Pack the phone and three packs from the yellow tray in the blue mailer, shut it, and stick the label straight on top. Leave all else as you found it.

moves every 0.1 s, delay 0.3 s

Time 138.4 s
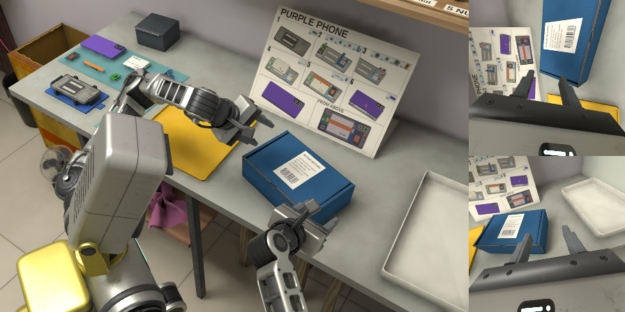C547 R547706398560542568575500434060e527702292 L518700453563571532437571468050e440691485

hold
hold
hold
hold
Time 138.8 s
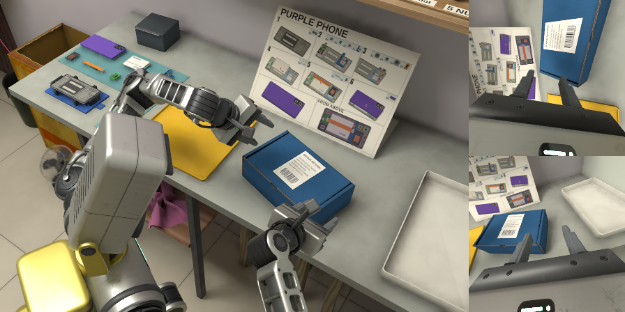C547 R547706398560542568575500434060e527702292 L518700453563571532437571468050e440691485

done
